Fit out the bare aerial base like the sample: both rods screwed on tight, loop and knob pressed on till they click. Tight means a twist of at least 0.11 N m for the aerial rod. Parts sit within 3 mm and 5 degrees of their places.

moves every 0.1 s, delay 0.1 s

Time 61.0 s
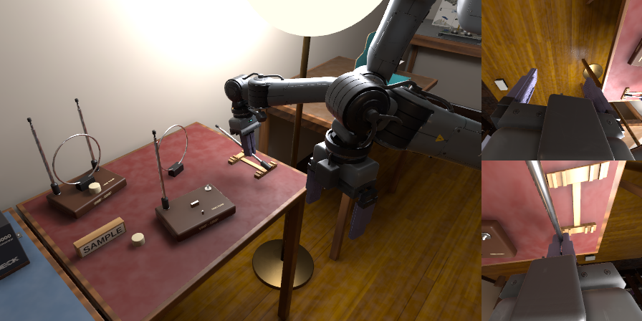C534 R504654488514598485564502576008e580589467 L538607366500600500446500584094e623579358

R475486477505492515500
R475485478505492515500
R475485477505492515500
R475485477506492515500
R474485477506492515500
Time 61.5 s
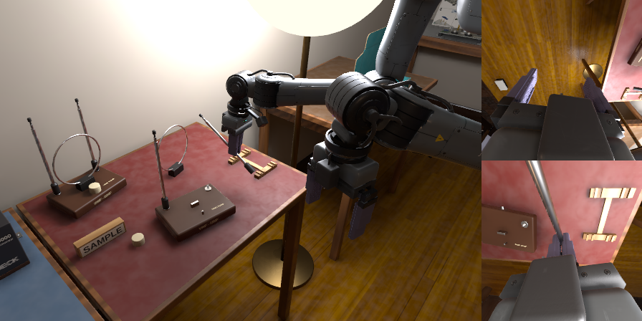C534 R490646476487599496551510586008e586589462 L538607366500600500446500584094e623579358

R474484477505492516500
R475484477505492516500
R476484477505492515500
R475484478505492515500
R475483477505492515500
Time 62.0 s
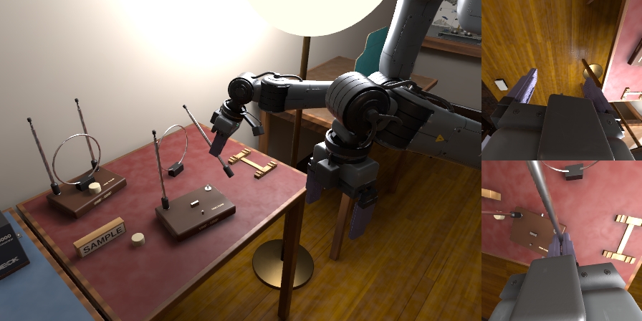C534 R477637463459591502533513593008e589590461 L538607366500600500446500584094e623579358

R476483477506492515500
R477484478505493515500
R481488482504494512500
R486490486503496509500
R493494493502498505500
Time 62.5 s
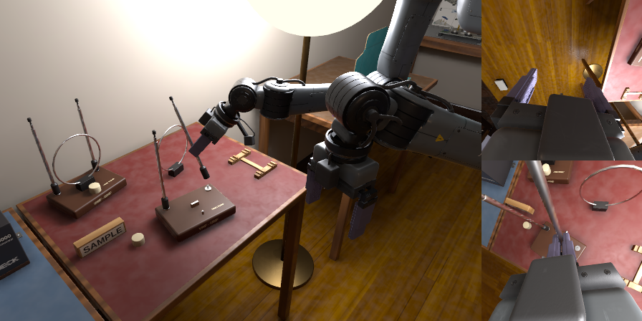C534 R464629451436577503517510598008e588590462 L538607366500600500446500584094e623579358

hold
hold
R500500500 B499501499
B492507490
B482517475
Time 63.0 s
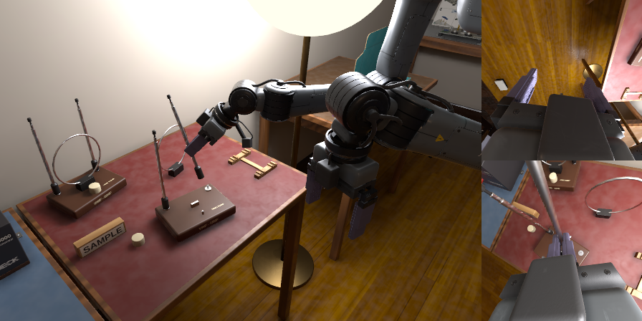C534 R462627450433574503515509598008e588590463 L538607366500600500446500584094e623579358

B474526462
B471530458
B474526463
B484516477
hold
